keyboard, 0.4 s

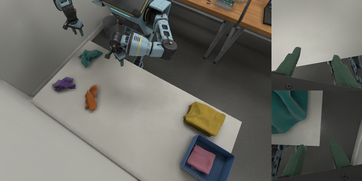R -446 942 922, 1 100 0, -96 1 29, 47. L -108 900 633, 0 100 1, -54 0 84, 64. Base. Camera 1898, 1 91 41, 100 -1 0

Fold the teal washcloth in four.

R> a11 f5 s29 e3 L> a50 f18 w65 e15 x6
